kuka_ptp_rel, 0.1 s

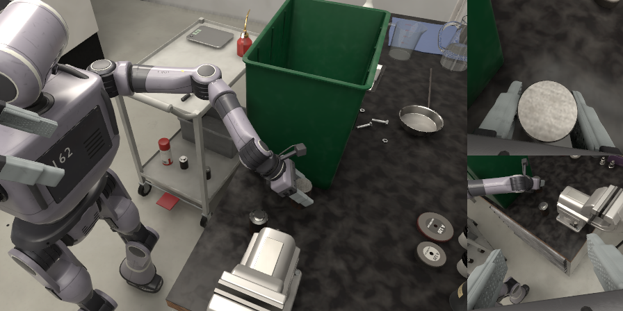R joints 134 50 -66 95 -59 95 20, 351 -187 502, 49 53 -69, 72 -69 -2, 94. L joints 90 24 -99 69 -132 66 77, 688 223 87, 67 25 -70, 34 -94 -1, 54. Torso joints 408. Camera 739 -416 870, -27 64 -72, 92 39 0

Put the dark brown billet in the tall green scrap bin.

R: PTP_REL {A1 -0.02, A2 -0.04, A3 0.04, A4 -0.13, A5 -0.03, A6 0.07, A7 -0.06}
L: PTP_REL {A1 -0.12, A2 -0.01, A3 0.24, A4 0.00, A5 -0.13, A6 0.12, A7 -0.09}
L: GRIP(44.1)
SET_torso({t1 2.4})
